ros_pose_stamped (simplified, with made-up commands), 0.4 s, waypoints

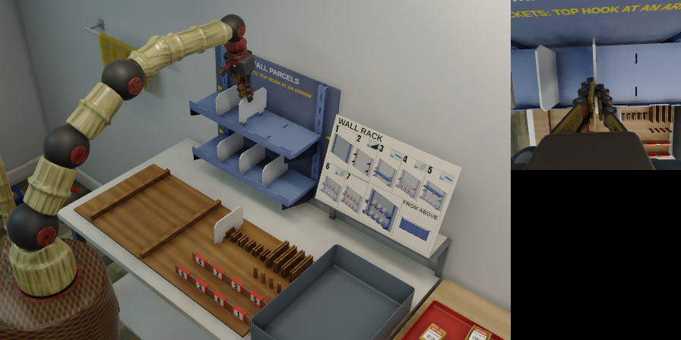R 786 343 423, 24 11 -96, 42 -91 0, 3. Camera 93 -1260 1425, 33 73 -60, 91 -41 1
pose: {position: {x: 0.7857, y: 0.3432, z: 0.4232}, orientation: {x: -0.969, y: -0.211, z: -0.129, w: 0.029}}
gripper: {position: 0.0031}

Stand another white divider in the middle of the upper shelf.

pose: {position: {x: 0.7867, y: 0.3429, z: 0.4062}, orientation: {x: -0.968, y: -0.211, z: -0.130, w: 0.029}}
gripper: {position: 0.0000}
